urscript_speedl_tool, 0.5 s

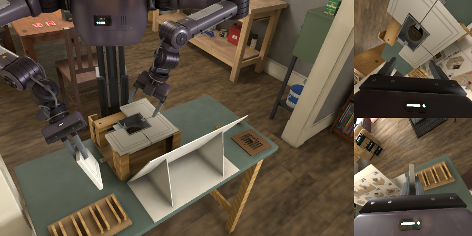R -228 593 534, 53 69 -49, -84 37 -39, 11. L -76 584 783, -36 93 -5, 89 32 -33, 90. Base. Camera 846, 5 62 78, 100 -8 0

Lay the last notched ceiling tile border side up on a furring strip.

speedl(in_tool([-0.183, -0.170, -0.095, 0.42, 0.30, 0.66]), a=5) # right
rq_move(254) # right
speedl(in_tool([0.029, -0.003, 0.004, 0.21, -0.20, -0.45]), a=5) # left
rq_move(46) # left
set_base([0.000, 0.000, 0.000])
